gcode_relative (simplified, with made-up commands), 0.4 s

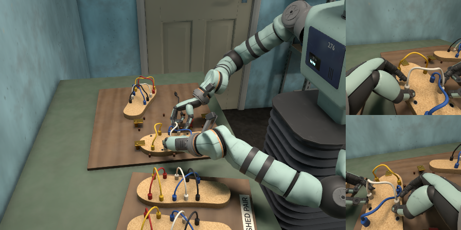R 535 -19 54, 26 72 -64, 90 -41 -10, 11, tips 13 21 104, 13 54 103, 6 37 62. L 566 63 54, 0 -74 -68, -100 2 -2, 14, tips 13 -21 104, 13 -58 106, 6 -37 62. Base. Camera 650 758 632, -10 -82 -56, -99 12 0

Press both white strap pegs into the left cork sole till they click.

T1 G91 G1 X-5.3 Y-24.7 Z11.0 A-3.6 B1.5 C1.5 S16.4
T1 M100 (index) -0.9 3.3 1.3
T2 G91 G1 X-5.2 Y23.0 Z19.0 A1.4 B-0.7 C0.5 S12.0
